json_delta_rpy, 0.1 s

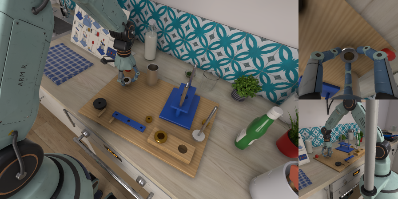R 475 113 55, 0 0 -100, 97 25 0, 46, tips 0 -29 147, 28 16 147, -27 16 147. Base. Camera 72 -299 590, 54 36 -77, 60 -80 5

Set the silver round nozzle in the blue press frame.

{"arm": {"grip": 0.20, "thumb": {"thumb_x": 0.0, "thumb_y": 5.9, "thumb_z": -2.4}, "index": {"index_x": -8.0, "index_y": -4.8, "index_z": -3.5}, "middle": {"middle_x": 7.7, "middle_y": -4.5, "middle_z": -3.4}}}
